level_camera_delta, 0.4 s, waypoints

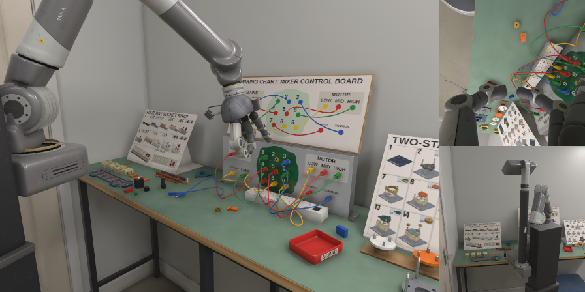R 82 207 814, 23 97 -4, 41 -6 91, 16, tips 0 -21 158, 30 125 157, 0 19 160, -30 124 157. Base. Camera 416, 0 22 98, 100 1 0

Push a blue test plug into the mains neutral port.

R447502526502550503499t500500500i500500500m500500500r500500500 B500500500
